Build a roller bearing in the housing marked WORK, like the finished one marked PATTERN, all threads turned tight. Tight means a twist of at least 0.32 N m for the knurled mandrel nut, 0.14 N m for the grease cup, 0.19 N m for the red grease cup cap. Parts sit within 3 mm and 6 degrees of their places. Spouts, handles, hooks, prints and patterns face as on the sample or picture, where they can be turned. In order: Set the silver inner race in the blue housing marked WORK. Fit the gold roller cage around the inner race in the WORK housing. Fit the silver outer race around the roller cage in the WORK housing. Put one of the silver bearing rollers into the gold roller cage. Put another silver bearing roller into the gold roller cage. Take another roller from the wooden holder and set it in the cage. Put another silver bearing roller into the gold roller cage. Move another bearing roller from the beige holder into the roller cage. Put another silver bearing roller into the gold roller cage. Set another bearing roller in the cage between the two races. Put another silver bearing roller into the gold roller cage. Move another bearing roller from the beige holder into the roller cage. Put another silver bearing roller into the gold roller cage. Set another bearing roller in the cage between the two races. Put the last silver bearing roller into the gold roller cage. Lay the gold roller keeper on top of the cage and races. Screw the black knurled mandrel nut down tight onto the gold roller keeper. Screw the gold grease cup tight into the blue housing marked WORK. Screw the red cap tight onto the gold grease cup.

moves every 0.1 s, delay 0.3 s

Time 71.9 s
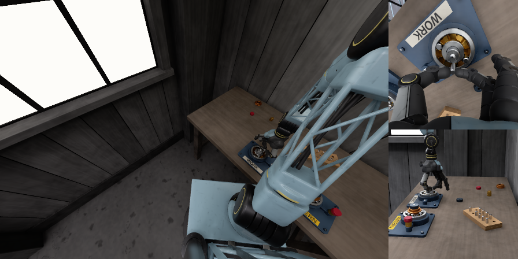C554 R618693349500600497496503600007t500483657i530595676m500513659r470595676e587518314

hold
Rt500499500
Rt500499500m500501500
Rt500497500m500503500
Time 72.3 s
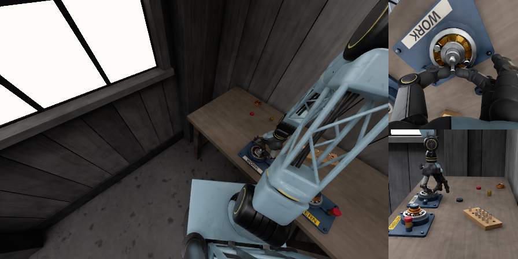C554 R618696349500600497496503600009t500482657i530595676m500514660r470595676e589520316

Rt500495499m500504499
Rt500497500i500509496r500509496
Ri500519490m500502500r500517491
Ri500520488r500521487
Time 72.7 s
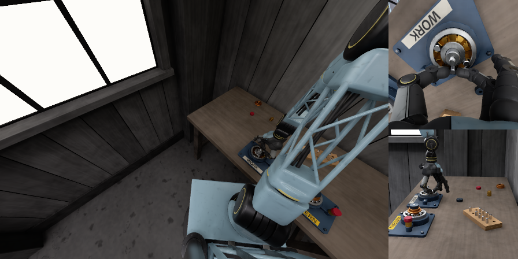C554 R618696349500600497496503600012t500481657i530595676m500516660r470595676e589520316

Ri500516489m500501501r500518487
Ri500513490r500512491
Ri500509493r500509493
Ri500506495
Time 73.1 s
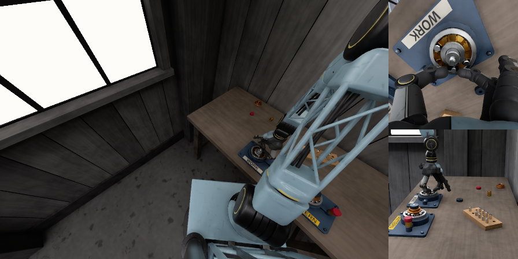C554 R618696349500600497496503600018t500478657i530610668m500519659r470610669e589520316

R500499500
R500491500r500501499
R503481500i500501499
R515477497500501500500
